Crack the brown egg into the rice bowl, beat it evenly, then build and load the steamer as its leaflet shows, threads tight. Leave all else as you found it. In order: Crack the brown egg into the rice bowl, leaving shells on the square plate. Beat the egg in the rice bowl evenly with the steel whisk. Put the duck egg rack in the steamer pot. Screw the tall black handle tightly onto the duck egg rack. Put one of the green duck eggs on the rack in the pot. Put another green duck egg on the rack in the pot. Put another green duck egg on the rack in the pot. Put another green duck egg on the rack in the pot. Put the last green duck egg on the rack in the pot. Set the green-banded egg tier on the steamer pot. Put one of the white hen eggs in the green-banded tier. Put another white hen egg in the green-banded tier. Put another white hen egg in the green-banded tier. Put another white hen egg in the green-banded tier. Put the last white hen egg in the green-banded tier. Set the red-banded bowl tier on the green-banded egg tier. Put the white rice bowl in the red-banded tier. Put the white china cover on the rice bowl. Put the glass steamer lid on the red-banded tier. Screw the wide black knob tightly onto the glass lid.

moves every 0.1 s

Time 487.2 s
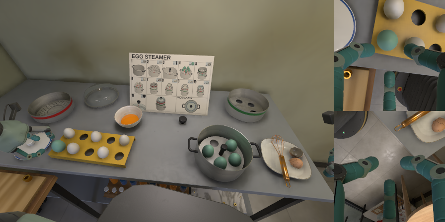C544 R606583288500600500598500518036t500474646i522513647m478513647e644527229 L390608327509591541580469551047t500531647i527484647m473485646e360562236 E514544

hold
hold
hold
L501499499
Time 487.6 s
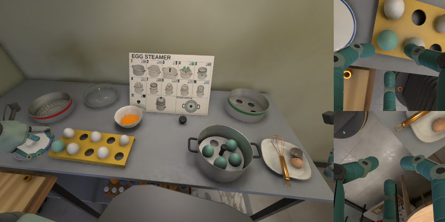C544 R606583288500600500598500518036t500474646i522513647m478513647e643527229 L389608326509591541580469551047t500531647i527484647m473485646e360561236 E514544

hold
hold
hold
hold
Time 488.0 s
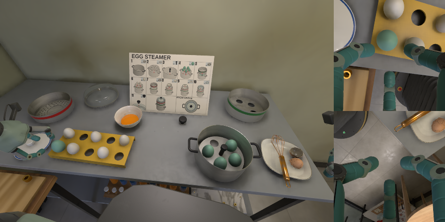C544 R606583288500600500598500518036t500474646i522513647m478513647e643527229 L390608326509591541580469551047t500531647i527484647m473485646e360561236 E514544

L501510505t500504500i504498500m497498500
L501522512e499505513
L501531515m497498500e499506516
L500532513e499507512
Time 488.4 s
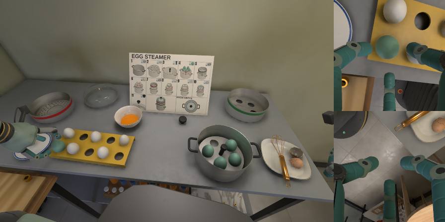C544 R606583288500600500598500518036t500474646i522513647m478513647e643527229 L390616331509591541580469551054t500535647i531482647m470483646e360562240 E514544

L501529508
L501524504
L501514502
L501506500
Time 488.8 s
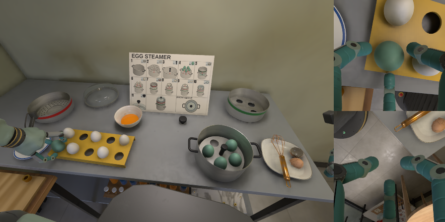C544 R606583288500600500598500518036t500474646i522513647m478513647e643527229 L390624332509591541580469551055t500535647i531482647m469482646e360563243 E514544

hold
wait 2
Lt500496500i496503499m503502500
Lt500495500i495503499m504502500
Lt500495500i495503500
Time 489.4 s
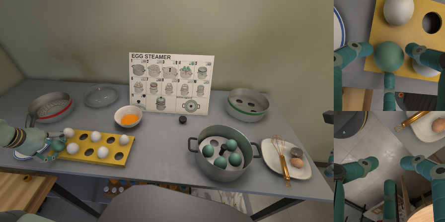C544 R606583288500600500598500518036t500474646i522513647m478513647e643527229 L390624332509591541580469551049t500532647i529484646m471484646e360563243 E514544

Lt500495500i496502500m504502500
Lt500495500i496502500m504502500
Lt500495500i496502500m504502500
Lt500501500i500500499m504502500
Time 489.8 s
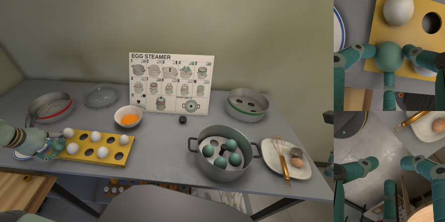C544 R606583288500600500598500518036t500474646i522513647m478513647e643527229 L390624332509591541580469551041t500528647i525485647m476486646e360563243 E514544

Li501500500m504502501
Lm504502500
Lt500494499i495503499m503502499
Lt500490497i490505497m507504496
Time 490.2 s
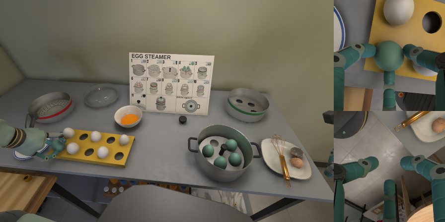C544 R606583288500600500598500518036t500474646i522513647m478513647e643527229 L390624332509591541580469551041t500529647i526485647m478487647e360563243 E514544

Lt500488496i487507495m510506495
Lt500492498i492505497m507504497
Lt500493498
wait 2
L500488499
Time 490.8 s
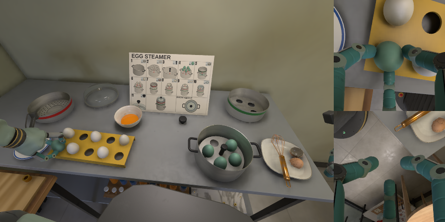C544 R606583288500600500598500518036t500474646i522513647m478513647e643527229 L390624332509591541580469551038t500528647i524485646m478487646e360563243 E514544

L501476500
L509461505
L519455511500499500500e498490522
L535460519500497500500i491506497m508504497e499487541
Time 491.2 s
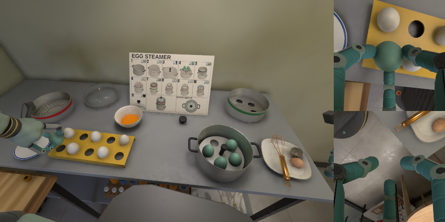C544 R606583288500600500598500518036t500474646i522513647m478513647e644527229 L394612335509591541580469552038t500528647i524485646m478487646e359561245 E514544

L546471525500496500500t500491497i490506496m509505496e501484554
L555484527500496500500t500490497i488507496m510506496e504480562
L558491527500495500500
L560494526500495500500
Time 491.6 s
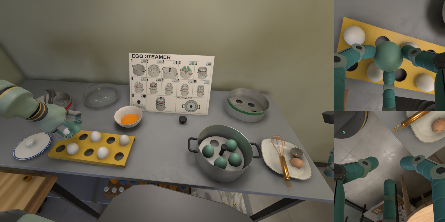C544 R606583288500600500598500518036t500474646i522513647m478513647e643527229 L413606344506591541577469556038t500527647i524485647m478487646e360555265 E514544

L560494525500495500500
L561495523500495500500
L562495521501495499500
L563495518501495499500
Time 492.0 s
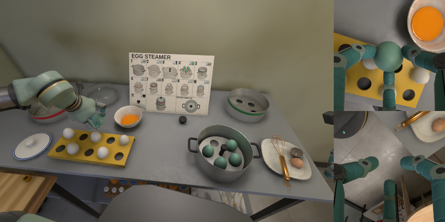C544 R606583288500600500598500518036t500474646i522513647m478513647e643527228 L434605353504591542573469561038t500527647i524485647m478487646e369545290 E514544

L564495515501495499500e546479565
L564495512500495500500e553479563
L565494511500495500500
L565495510500495500500
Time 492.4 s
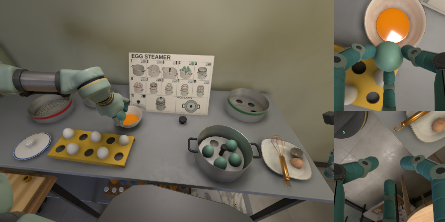C544 R606583288500600500598500518036t500474646i522513647m478513647e643527228 L456604357501591542569469565038t500527647i524485647m478487646e386538312 E514544

L565495508500495500500
L565495505500495500500
L565494502501495500500
L565495498501495499500
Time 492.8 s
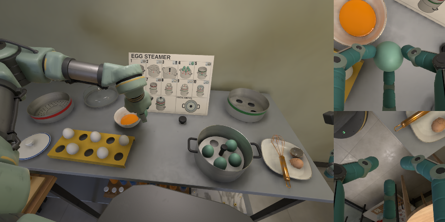C544 R606583288500600500598500518036t500474646i522513647m478513647e643527228 L479602359498591542565469570038t500527647i524485647m478487646e408535327 E514544

L565495495501495499500
L565495492500495499500
L564495489500495500500
L563495486500495500500
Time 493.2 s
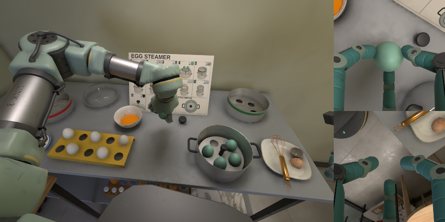C544 R605583287500600500598500518036t500474646i522513647m478513647e643527228 L502601356496591542560469574038t500527647i524485647m478487646e432534335 E514544

L562495484500495500500i488508495m510505496
L562495481500495499500
L561495478500495499500
L560496475500495500500
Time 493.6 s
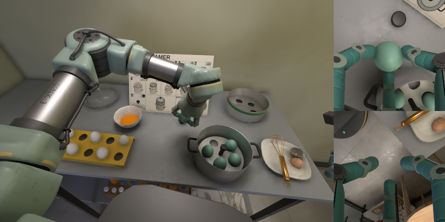C544 R605583287500600500598500518036t500474646i522513647m478513647e643527228 L524600350494591541555469577037t500527647i524485647m479487646e456533336 E514544

L560496474501496500500
L560496473501496500500
L558497474501496499500
L549501477500496499500
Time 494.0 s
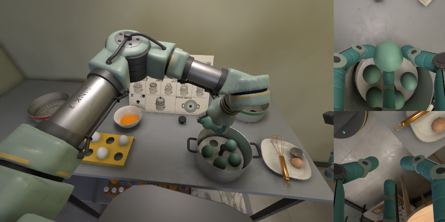C544 R605583287500600500598500518036t500474646i522513647m478513647e642527228 L545599341491591542551468580037t500527647i524485647m479487646e480532331 E514544

L537506482500497499500
L521506489
hold
L501500499
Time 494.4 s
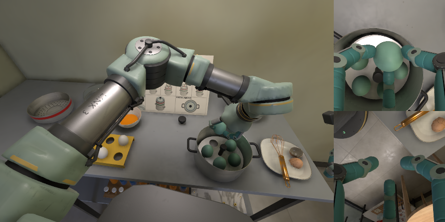C544 R605583288500600500598500518036t500474646i522513647m478513647e642527229 L553602337490591541549468581037t500527647i524485647m479487646e490534327 E514544

L498499500500500500500
hold
hold
hold
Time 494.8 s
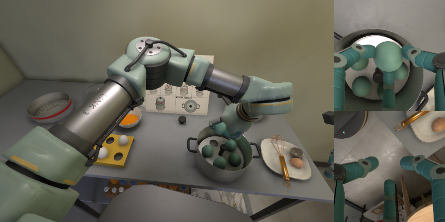C544 R605583288500600500598500518036t500474646i522513647m478513647e642527228 L553602337490591541549469581037t500527647i524485647m479487646e490535327 E514544

hold
hold
L497498500
hold
hold
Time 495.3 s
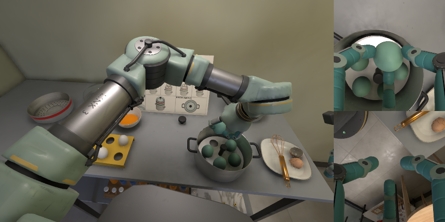C544 R605583288500600500598500518036t500474646i522513647m478513647e642527228 L552602338490591541549469581037t500527647i524485647m479487646e490534327 E514544

hold
L500504499500496498500
L500509500501493496500
L501514500501491495500
L501515500501492495500
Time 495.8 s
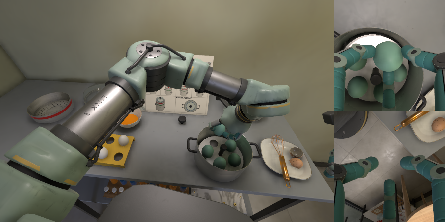C544 R605583288500600500598500518036t500474646i522513647m478513647e642527228 L553604338491591541543466584037t500527647i524485647m479487646e490537328 E514544

L501520500501494496500
L500525499
L499528499
L499527499
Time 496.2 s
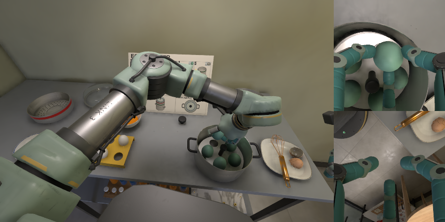C544 R605583288500600500598500518036t500474646i522513647m478513647e642527228 L554613338492591541537465586037t500527647i524485647m479487646e491544328 E514544

L499523499
L498519498
L498514497
L496511497
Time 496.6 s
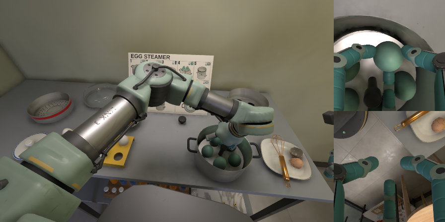C544 R605583288500600500598500518036t500474646i522513647m478513647e642527228 L553621338492591541537465586037t500527647i524485647m479487646e491549328 E514544

hold
hold
hold
hold
R497503516501496499500t500501500i497498499m503498499 Lt500495498i493504497m505503498
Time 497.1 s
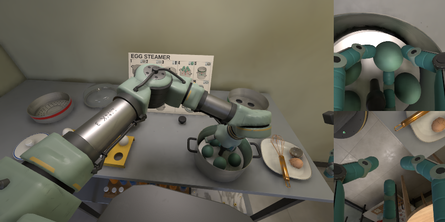C544 R605583288500600500598500518036t500474646i522513647m478513647e642527228 L553622337492591541537464586037t500527647i524485647m479486646e491550328 E514544

R494507533501492498500t500508497i489493495m511493495 Lt500501500i499500500m501500500
R492511550501488497500t500502499i496497498m504497498 Lt500502500i501499500m499499500
R491513557502487497500t500508497i489494495m511494495 L499500500t500503500i502499500m498499500
R491514560502486497500t500499501i501501501m499501501 Lt500503500i503499500m497498500
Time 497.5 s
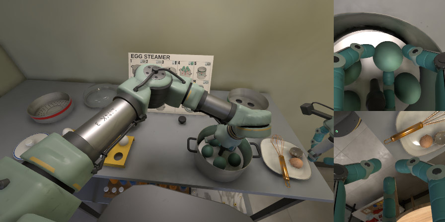C544 R603587302502600501596498529021t500479645i515509644m485509644e639523242 L553622338492591541537464586042t500529647i526484647m477485646e491550328 E514544

R491515560503486497500t500505499i494497498m506497498 L499498499i502499500
R491514561503486497500t500496503i507504504m493504504 L501490496m498499500
R490514561503486497500 L503481492
R490513561503485497500i507504503 L506470488
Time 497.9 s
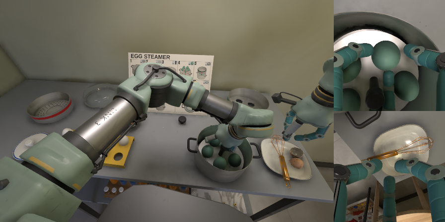C544 R601592323505600503589494544024t500479646i516510646m483510646e632523261 L554620336492591541537464586046t500531647i528483647m475484646e492549328 E514544

R490514560503485497500 L505462487500499500500i499501500m499500500
R491514560503485497500t500499500 L499453489499498500500
R491514561503486497500 L487449493498496499500m499500500
R491514561503486497500 L467458497497493498500i500501500
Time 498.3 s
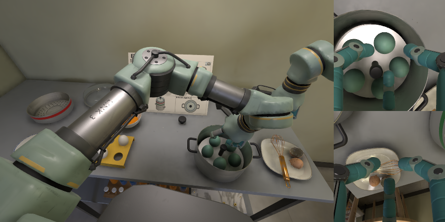C544 R598598345508599507580490560029t500477647i520512647m481511647e621526278 L554606333491591540536465587046t500531647i527483647m474484647e492538327 E514544

R491514561503486497500 L447472500496489496500m499500500
R491514561503485497500 L434484501495486496500
R491513560503486496500 L430487501494485496500e435503521
R492512554503487497500 L431488500493485496500e433505517
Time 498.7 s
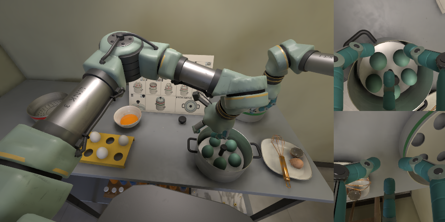C544 R596603367509599510568486572030t500477647i520512647m480511647e607532293 L534598333491593534521468592047t500531647i528484647m473484647e473533333 E514544

R494509544503489497500 L432489500493485496500
R497505527 L432489500494485496500
L431489499494485496500
R500498501 L431489498494485496500
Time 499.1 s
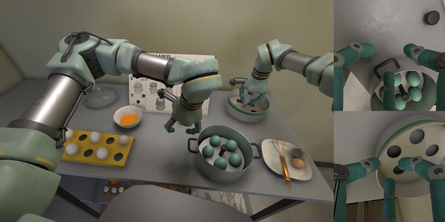C544 R594606379510599513560483578030t500477647i520512647m480511647e596538300 L511594333491596525502475597047t500531647i528484647m473484647e449534336 E514544

L431489497494485496500
L432490497494485496500
L432490496494485496500
L432490495494485496500
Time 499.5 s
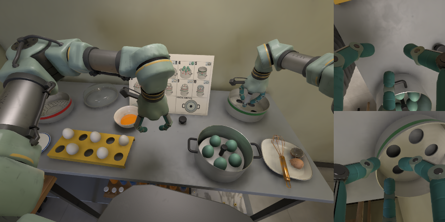C544 R595606379511598514560483578030t500477647i520512647m480511647e596538301 L487591332492598517483482597047t500531647i528484647m473484647e422536333 E514544

L432489494494485496500
L432489494494485496500
L433489494494485496500
L433489495494486496500
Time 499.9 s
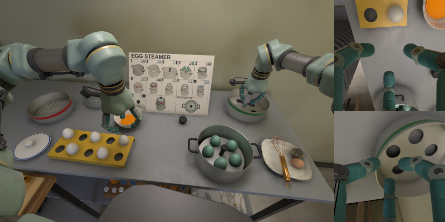C544 R595606379511598514560483578030t500477647i520512647m480511647e596538301 L463588331496600508465491593047t500531647i528484647m473484647e397538320 E514544

R500499498 L434489495494486496500
L440490495494487497500
L450492495495489498500
L469494496497493499500
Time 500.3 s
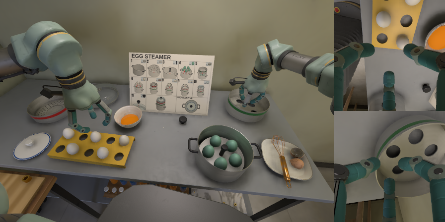C544 R595606379511598514560482578030t500477647i520512647m480511647e596538301 L444585330500600502452498588047t500531647i528484647m473484647e379540303 E514544

hold
hold
hold
hold
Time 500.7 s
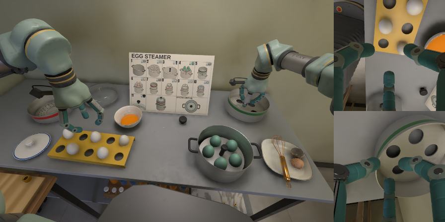C544 R595606379511598514560483578030t500477647i520512647m480511647e596538301 L438584329500600500448500586047t500531647i528484647m473484647e376541300 E514544

hold
hold
R500498497
R500498496 L502499498
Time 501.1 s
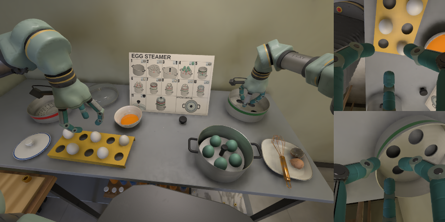C544 R595606379511598514560482578030t500477647i520512647m480511647e596538301 L438584329500600500448500586047t500531647i528484647m473484647e376541300 E514544

hold
hold
hold
hold
R501510498
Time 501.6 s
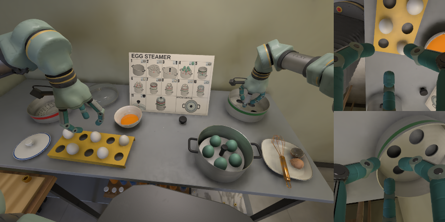C544 R595606379511598514560482578030t500477647i520512647m480511647e596538301 L439584329500600500448500586047t500531647i528484647m473484647e376541300 E514544

R501521498
R501530497
R501530498
R501528498
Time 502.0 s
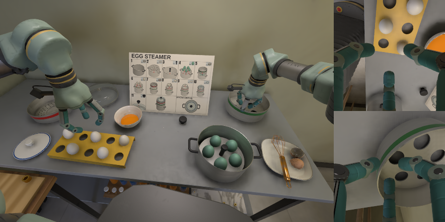C544 R595615379511598514560483578030t500477647i520512647m480511647e597543301 L439584329500600500448500586047t500531647i528484647m473484647e376541300 E514544

R501526497
R499522496
R499517496
R499510496
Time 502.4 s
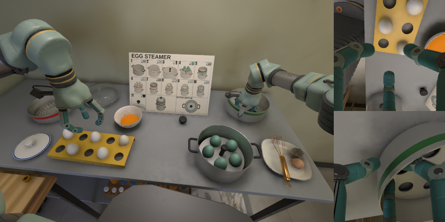C544 R595623378511598514560483578030t500477647i520512647m480511647e596548302 L439584329500600500448500586047t500531647i528484647m473484647e376541300 E514544

hold
hold
R500499498
hold
Rt500505500i497498500m504498500
